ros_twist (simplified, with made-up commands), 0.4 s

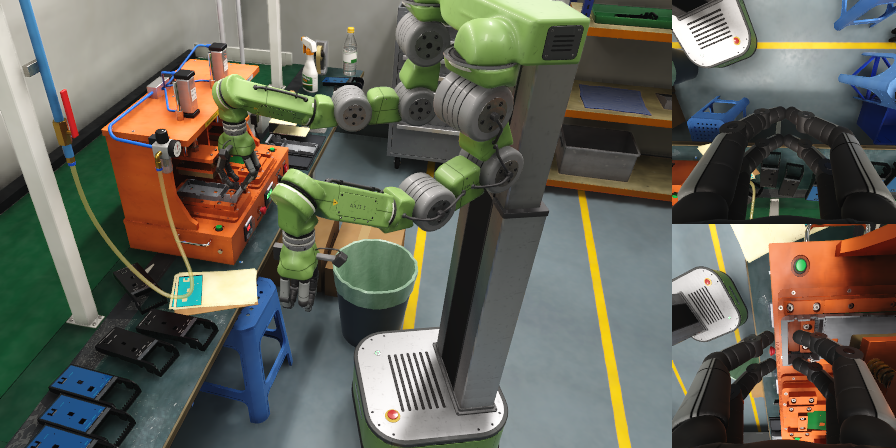R 558 -168 192, 0 2 -100, 94 -35 0, 20, tips 18 -18 146, 18 18 146, -18 18 147, -18 -17 146. L 431 343 217, 0 0 -100, 34 94 0, 0, tips 18 8 146, 18 -5 146, -18 -6 146, -18 7 146. Base. Camera 475 1178 1010, -11 -80 -58, -99 12 2

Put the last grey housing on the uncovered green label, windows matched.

right_twist: {linear: {x: -0.058, y: -0.067, z: 0.020}, angular: {x: -0.03, y: 0.01, z: 0.03}}
right_gripper: {position: 0.020}
right_thumb: {thumb_x: 0.000, thumb_y: 0.000, thumb_z: 0.000}
right_index: {index_x: 0.000, index_y: 0.000, index_z: 0.000}
right_middle: {middle_x: 0.000, middle_y: 0.000, middle_z: 0.000}
right_ring: {ring_x: 0.000, ring_y: 0.000, ring_z: 0.000}
left_twist: {linear: {x: 0.000, y: 0.000, z: 0.000}, angular: {x: 0.00, y: 0.00, z: 0.00}}
left_gripper: {position: 0.000}
left_thumb: {thumb_x: 0.000, thumb_y: 0.000, thumb_z: 0.000}
left_index: {index_x: 0.000, index_y: 0.000, index_z: 0.000}
left_middle: {middle_x: 0.000, middle_y: 0.000, middle_z: 0.000}
left_ring: {ring_x: 0.000, ring_y: 0.000, ring_z: 0.000}
cmd_vel: {linear: {x: 0.000, y: 0.000}, angular: {z: 0.000}}
